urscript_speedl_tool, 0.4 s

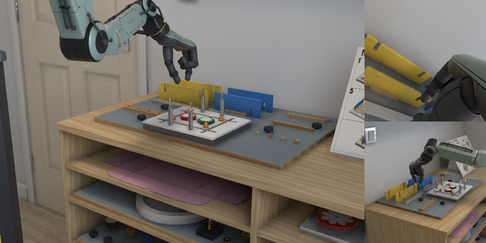R -1 371 1638, 15 99 -8, 80 -7 60, 10, tips 19 36 149, 21 77 150, 8 53 89, -13 48 80. Base. Camera 495, 0 31 95, 100 0 0

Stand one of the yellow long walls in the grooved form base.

speedl(in_tool([0.120, 0.092, 0.023, -0.11, -0.02, -0.38]), a=5)
rq_move(232)
set_thumb([0.000, 0.000, 0.000])
set_index([0.000, 0.000, 0.000])
set_middle([0.000, 0.000, 0.000])
set_ring([0.000, 0.000, 0.000])
set_base([0.000, 0.000, 0.000])
